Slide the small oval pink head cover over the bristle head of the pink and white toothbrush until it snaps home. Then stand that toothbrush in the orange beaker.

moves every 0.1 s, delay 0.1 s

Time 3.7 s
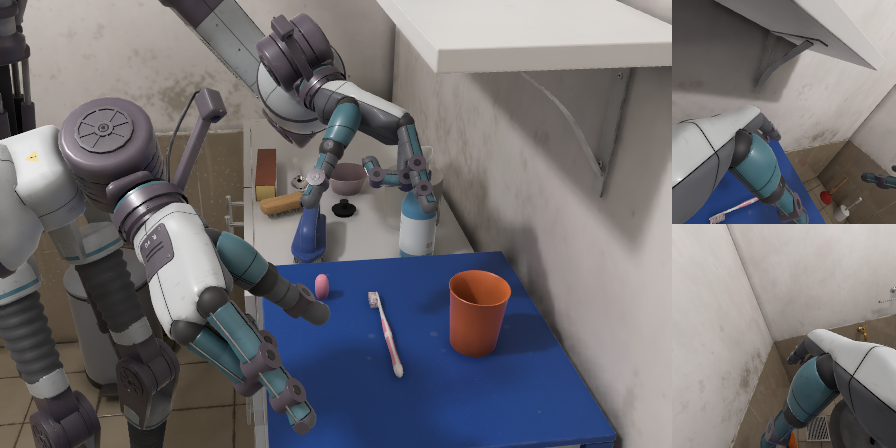C530 R494592355576565490495490401082t521486652i522625654m508554593e347579353 L512591425493560420401502510083t521514652i522375654m508446593e481620570

R507503520495488506500t500509501i500491500 L498507510t500491501i500509500
R508502523495486507500t500511501i500491499 L497507510501499500500t500489501i500509499
R509503526494484508500t500512501e504490495 L497509512501498500500t500488501
R509503526494484508500i500495499e505488494 L497510513501498500500i500505499
R509504525494484508500t500504498i500493500 L497511514501498500500t500496498i500507500
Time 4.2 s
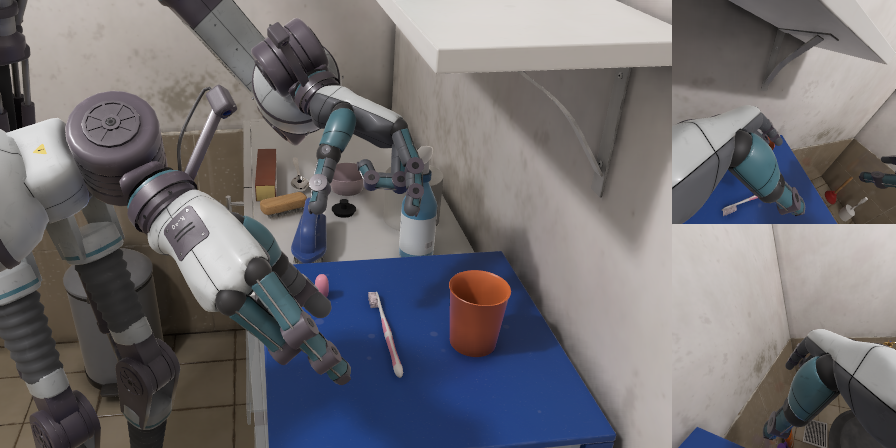C530 R498594368568573501522481404060t522502654i521612654m508554593e349575351 L510596430495561421400502507061t522498654i521388654m508446593e478620576

R510503525494484508500t500506499i500490496 L497511515502498500500t500494499i500510500
R510504525494484508500t500508500i501489491 L496512515502497500500t500492499i500511500
R510503526494484508500t500509499i502490486 L496512515t500490500i500511500
R509504526494484508500t501510493i503491485e512489496 L495513514501498501500t499489500i500511500
R509503526494484508500t501511485i502491489e514487495 L495513514502498501500t500488500i501511500
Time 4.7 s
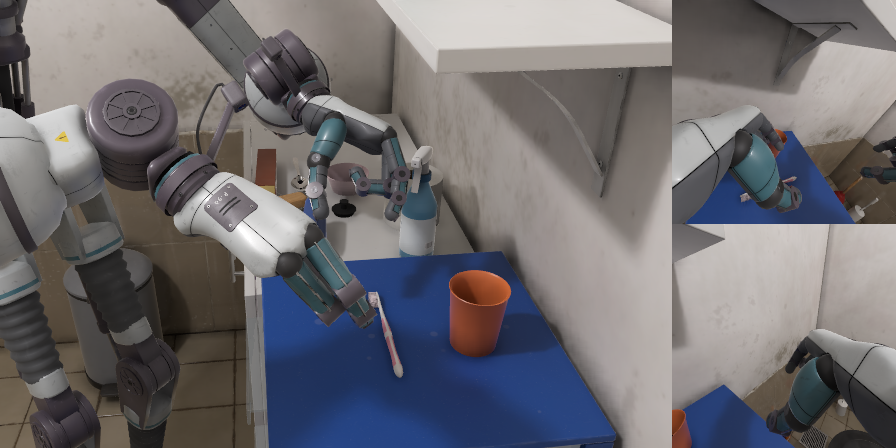C530 R503597382555583510551476417040t522513652i524594640m508554593e355571350 L508602438498563422400501504042t521487653i522404655m508446593e472621585

R510504525494484508500t502511482i502490495e515488496 L494514514502497500500t500489500i500505500e491499514
R510505526494484508500t501508486i501490499e517490497 L493515513502497500500t500490500i500504500
R510503526494484508500t501508493i501495500e519489498 L492514512502498500500t500499500i500504500
R510503526494484508500t500509498i500496500e520489499 L492514511502498501500t501490498i502515497m500499497
R510504526495485508500t500509500i500498500e521489499 L492514511502498500500t500501500i500501500m500499500
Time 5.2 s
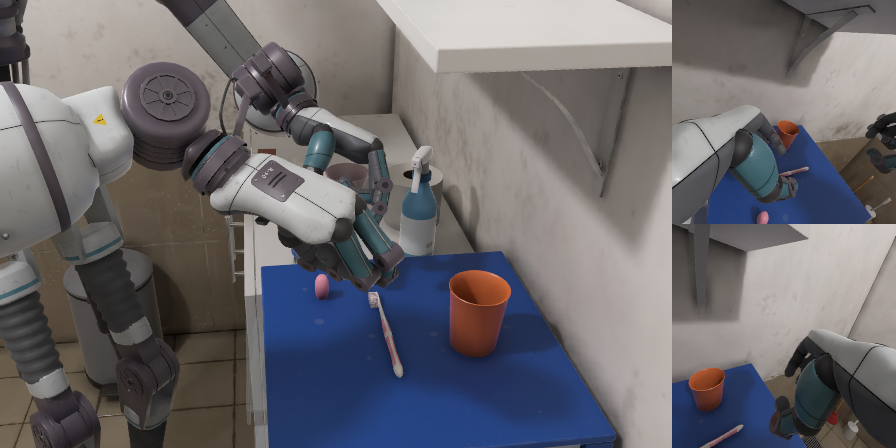C530 R507600396539591513576477439020t524528633i526583635m508554593e364566348 L505610445501566425400501499025t521475653i523414654m508446592e467621592

R510504527495485508500e523488500 L491515510502497500500t500497500
R509505527494484508500t500502500e525488500 L491516510t500494500i500503500m501500500
R510503527494484508500t500501500e526487501 L491514510501498500500t500500501i500497501m500500501
R510505526494484508500t500498499i500498499e527488503 L491516511502497501500t500500501
R511502527494484508500t501502498i501495498m500500497e529487504 L491514510
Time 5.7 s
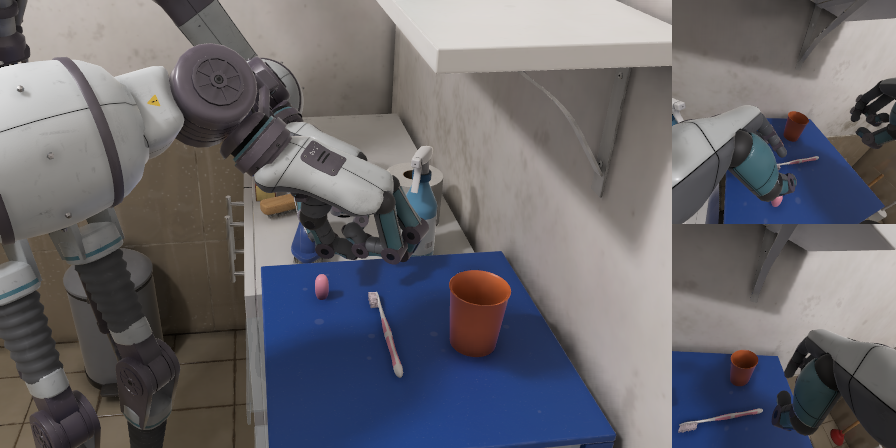C530 R511602410522597511592483465013t524534634i526581635m508554593e378560349 L500618451504568427400500494022t522472653i523414655m508446593e459622597

R510504527494485508500t500500499i500500499m500501500e530487505 L491515509502498500500i499498500
R510505527494485508500t500503500i500499500m500500499e531487506 L492514509502498500500
R510504527494484508500t500500501i500503501m500500502 L493511508501498500500
R510506527494484508500i500502501m500500501 L493510507501498500500
R509515524495487507500 L494510506
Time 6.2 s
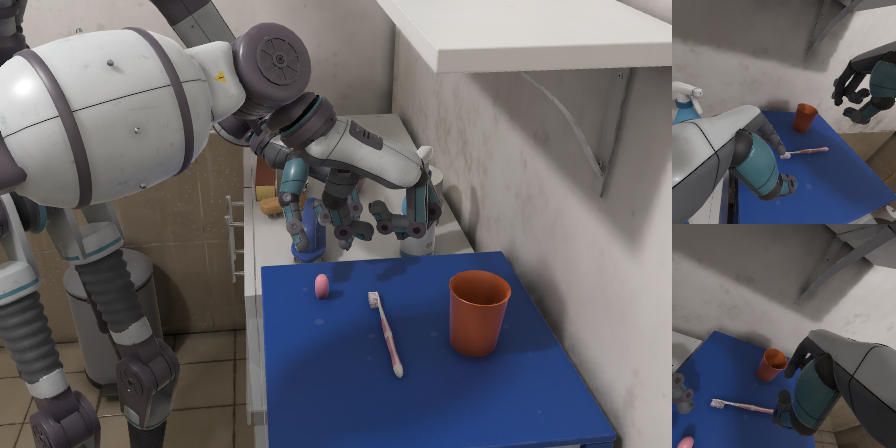C530 R516605424505600503600495494011t524535633i526581635m508554593e394553353 L496624455507570428400500491023t521472654i522412655m508445593e452623601

R507524519496490505500 L495508505501499500500
R503529510498494503500e510508507 L496507505501499501500
R501525503 L497505503501499500500
R500515499
hold
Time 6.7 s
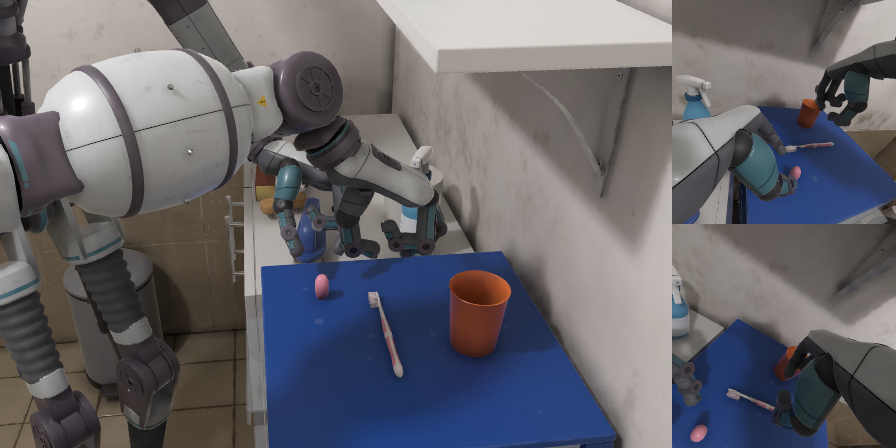C530 R517617429500600500600500504012t524535633i526581635m508554593e400557356 L495628457508571430401500489023t522472654i522412655m508445593e449623603

hold
hold
R499512500 L500505497500499501500
R499523500 L500508493
R498529500 L500510491500498500500
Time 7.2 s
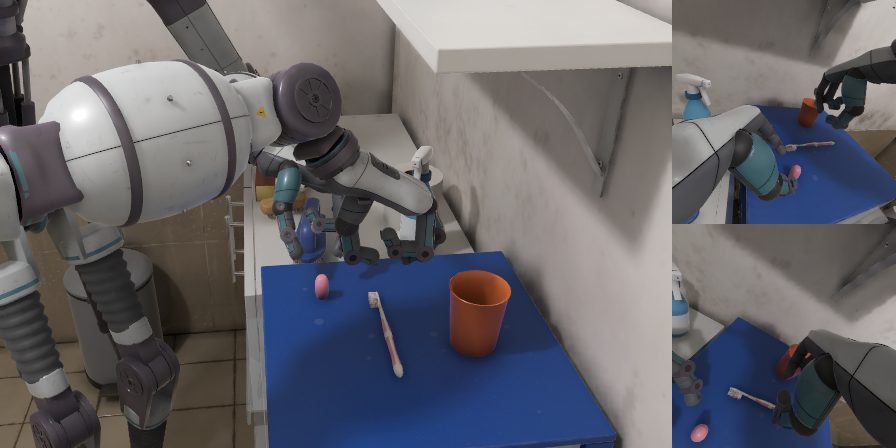C530 R517622429500600500600500504012t524535633i526581635m508554593e399560357 L495630456508571430401500488023t522472654i522412655m508445593e448624601

R499527500e498512503 L502509491
R499528501 L501510491500499500500
R499529502 L501510491
R499529501 L501509491e501504492
R499528500 L502508492
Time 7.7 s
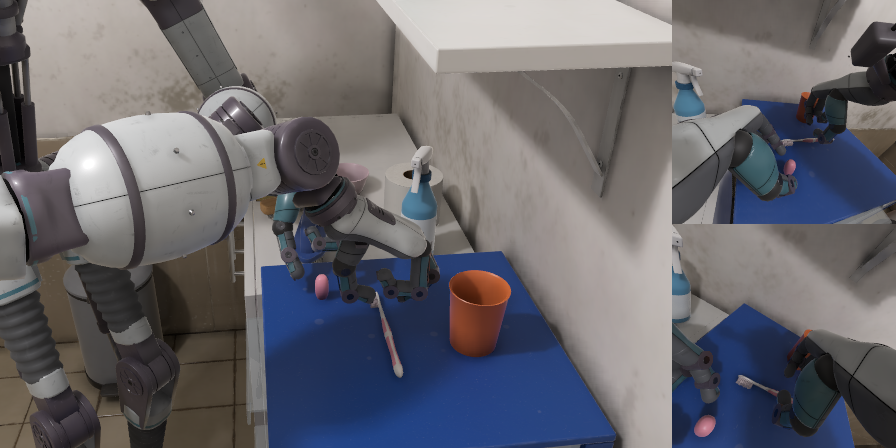C530 R517637429500600500600500504012t524535633i526581635m508554593e398567359 L495635451509571430401500487023t522472654i522412655m508445593e446628596

R499524499 L501506494
R500519500 L500504496
R500510500
hold
hold
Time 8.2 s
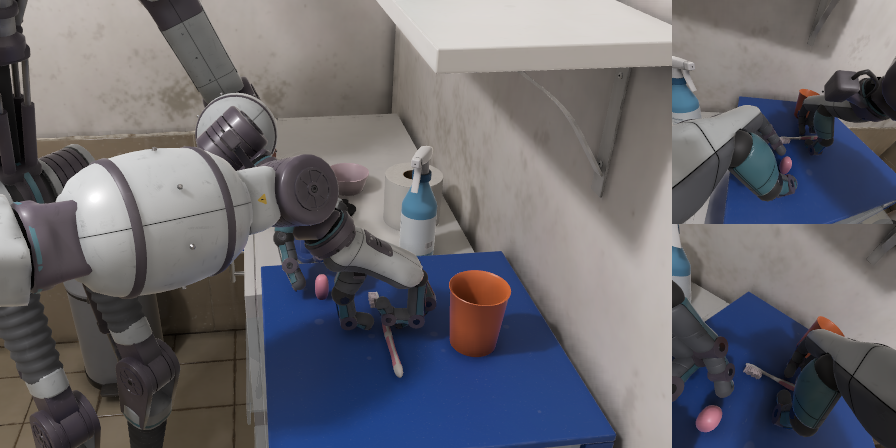C530 R516645429500600500600500504012t524535633i526581635m508554593e397572361 L496636449509571430401500487023t522472654i522412655m508445593e446628595

hold
R500501500
R500503500
Re501497500
hold
hold
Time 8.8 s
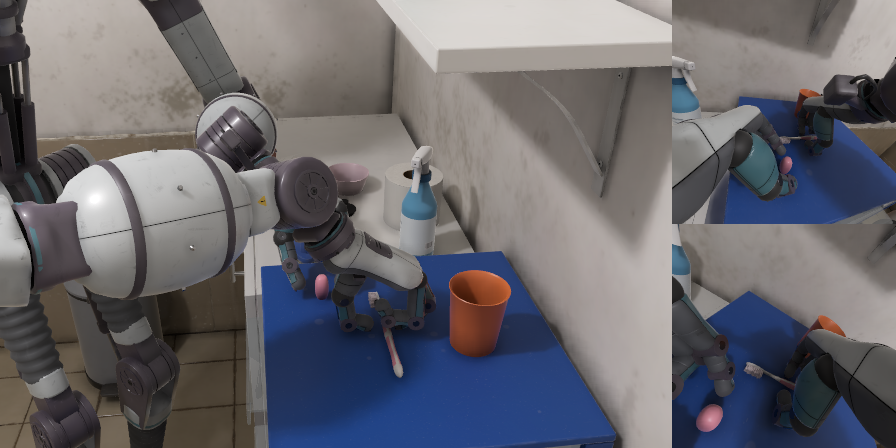C530 R516645429500600500600500504012t524535633i526581635m508554593e397572361 L496636449509571430401500487023t522472654i522412655m508445593e446628595

hold
R500501500
R500502499
hold
R500502500i499500501
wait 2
Rt500502500i500499501 L500501499t500497500i500503500
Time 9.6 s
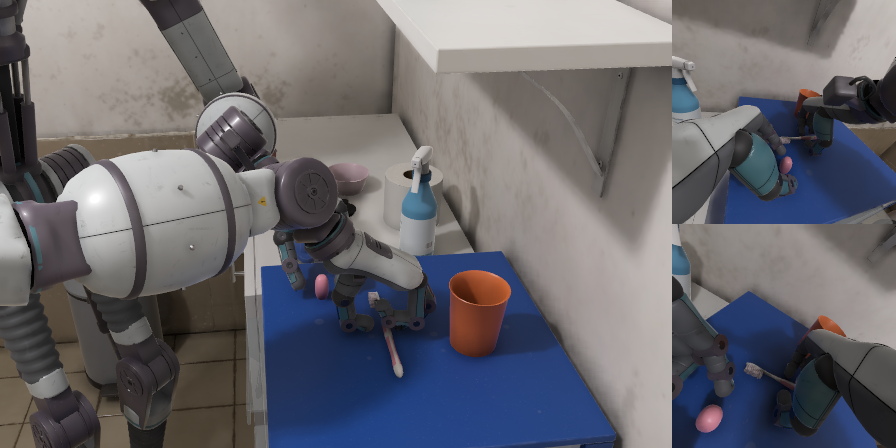C530 R517645429501600500600499504012t524535633i526581635m508554593e397571361 L496636449509571430401500487023t522472654i522412655m508445593e446628595

Rt500505500i501496501 L500501498t500493500i501506500
L501501498
Ri501495500 L501501498t500494500i501506500
Ri500496500 Lt500495500i501506500
Rt500501500i500496501 L500500499t500495500i501506500
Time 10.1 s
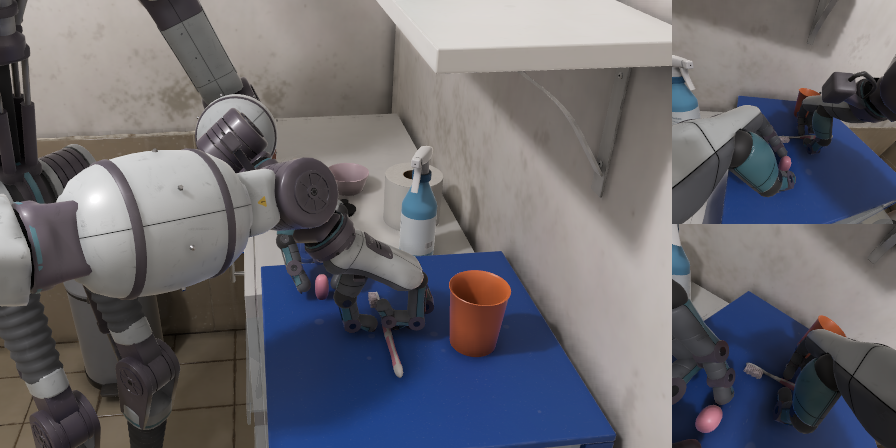C530 R517646429501600500600499504004t524540633i527575635m508554593e397571361 L496637449509571430401500487011t522464654i523419655m508445593e446629594

Rt500502500i500496501 Lt499495500i500506500
Rt500503500i500496501 Lt499494500i500506500
Rt500504500i500496501 Lt500494500i500506500
Rt500504500i501496501 L501501499t501496499i501504499
Rt500504500i501496501 Lt501489496i502511496m500500497
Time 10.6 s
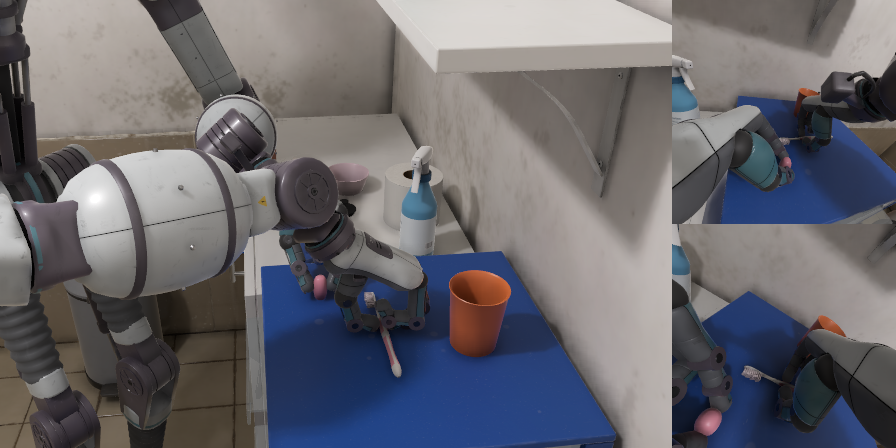C530 R517645429501600500600499504000t524543634i527569635m508554593e398571361 L496637449509571430401500487004t521459654i524425656m508445593e446629594

Rt500502499i500499499m500500499 Lt502482493i503518493m500501496
Rt501506496i501495496m500500496 L500500500t502480493i503520493
Rt501510494i501491494 Lt502480493m500500496
R500500499t501510495m500500496 L500499500m500500496
R500493499t501510495i502490495m500500496 L500495501m501500496
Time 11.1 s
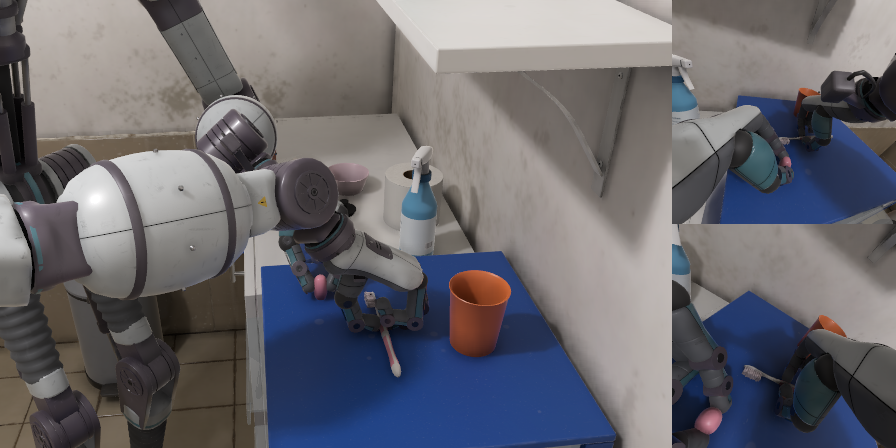C530 R516646429500600500600500504000t524545632i527568634m508554589e397571361 L496637448509571430401500487002t521458653i524426655m508446587e446629594

R499484499501500501500t501510496m500500496 L500490502m500500496
R499478497505500501500m500500496 L500483503
R497479495511500502500m500500496 L500479504m500500496e509498498
R496485493515500502500 L501473502500500501500e514498494
R496489491517501502500t502509496i501489494m500500496 L503469498500500503500m500500496e518499488
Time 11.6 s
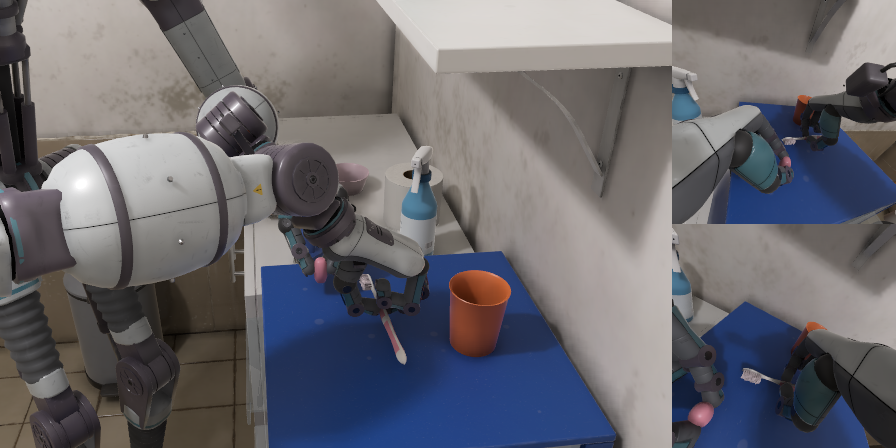C530 R515637428498599513600502504000t524546632i528568635m508555583e394567357 L496628450509571430401499487002t521458653i524426655m509446582e449628593

R496490490518501503500 L507466493500501504500e521500480
R496492490519500503500 L509467489499501506500e524501474
R496492491519500503500m500501498 L510468486499502506500m500498499e526502470
R495493491519500502500 L511468485499502506500e526501467
R496492490519500502500 L511468484499502507500e526499466
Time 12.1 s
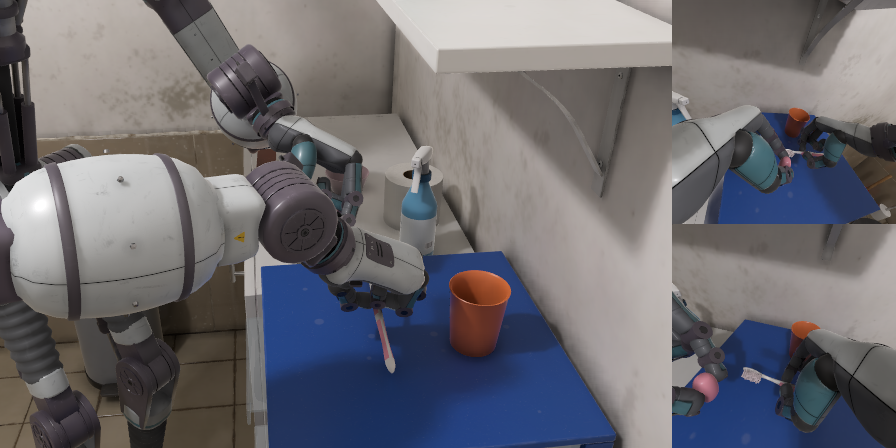C530 R513631425494590544600505504000t524546632i527568635m509555579e386567354 L500611444501570428401490489002t521458653i524426655m509444579e461629580

R496492490519501503500 L511467484499501507500e526497465
R496493491519501503500 L511468485499501507500e525496464
R495494492519500503500 L511469485499501506500e524495464
R495494493518500502500 L511469485499502507500
R496492493518500502500 L511468484499502506500
